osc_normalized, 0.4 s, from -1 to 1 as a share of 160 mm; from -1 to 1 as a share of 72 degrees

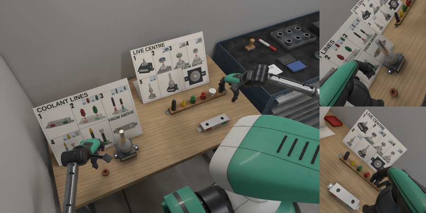R 450 -242 1095, -1 0 -100, 100 10 -1, 58, tips 14 10 124, 24 83 125, 6 83 125, -10 40 66, -21 39 59. L 440 376 1015, 0 0 -100, -88 48 0, 64, tips 15 -7 125, 23 -86 126, 6 -86 126, -10 -40 66, -22 -40 59. Base. Camera -101 337 1932, 57 -25 -78, -42 -91 -1

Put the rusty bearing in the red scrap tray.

[0.000, 0.000, 0.000, 0.000, 0.000, 0.000, -0.20, 0.000, 0.000, 0.000, 0.000, 0.000, 0.000, 0.000, 0.000, 0.000, 0.000, 0.000, 0.000, 0.000, 0.000, 0.000, -0.003, 0.001, -0.513, 0.004, -0.004, -0.008, -0.33, 0.000, 0.000, 0.000, 0.000, 0.000, 0.000, 0.000, 0.000, 0.000, 0.000, 0.000, 0.000, 0.000, 0.000, 0.000, 0.000, 0.000, 0.000]
